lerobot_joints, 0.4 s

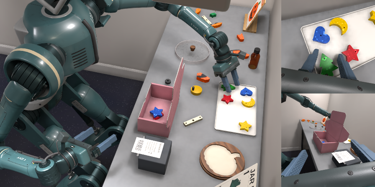R joints -31 25 38 129 -58 80 -95, 281 -243 164, 38 92 -7, 84 -32 43, 110. L joints 74 48 -88 73 -98 45 1, 633 286 26, 48 -23 -85, -43 -90 1, 48. Torso joints 261. Base. Camera 662 -921 1127, -24 66 -71, 94 35 1
{"right_j1.pos": -31.3, "right_j2.pos": 25.0, "right_j3.pos": 37.7, "right_j4.pos": 128.9, "right_j5.pos": -58.2, "right_j6.pos": 79.7, "right_j7.pos": -94.6, "right_grip.pos": 100, "left_j1.pos": 73.6, "left_j2.pos": 47.9, "left_j3.pos": -88.3, "left_j4.pos": 73.5, "left_j5.pos": -98.0, "left_j6.pos": 44.9, "left_j7.pos": 1.3, "left_grip.pos": 44, "t1.pos": 261.3, "forward.pos": 0.0, "left.pos": 0.0, "turn_left.pos": 0.0}

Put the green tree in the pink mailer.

{"right_j1.pos": -31.3, "right_j2.pos": 25.1, "right_j3.pos": 37.6, "right_j4.pos": 128.9, "right_j5.pos": -58.2, "right_j6.pos": 79.7, "right_j7.pos": -94.6, "right_grip.pos": 100, "left_j1.pos": 72.7, "left_j2.pos": 47.7, "left_j3.pos": -88.5, "left_j4.pos": 73.1, "left_j5.pos": -98.8, "left_j6.pos": 43.5, "left_j7.pos": 1.4, "left_grip.pos": 33, "t1.pos": 261.3, "forward.pos": 0.0, "left.pos": -0.1, "turn_left.pos": 0.0}
